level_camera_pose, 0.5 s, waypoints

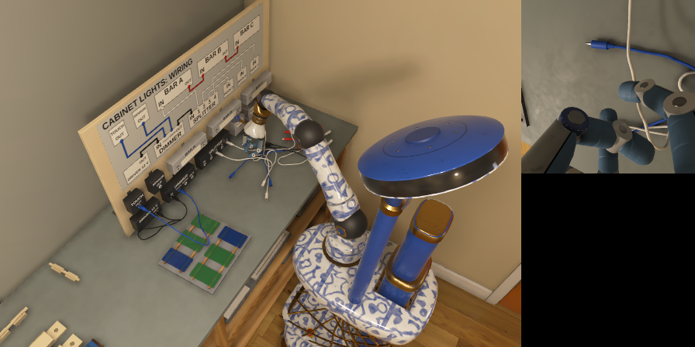R -64 1246 1196, -34 90 -28, 79 43 43, 29, tips 0 28 103, 16 10 146, -17 10 147. Base. Camera 1360, 0 76 65, 100 0 0
R484811549466590472579543543029t500500500i500500500m500500500 B500500500

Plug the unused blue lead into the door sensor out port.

R475817549469582452547557567028i500501500
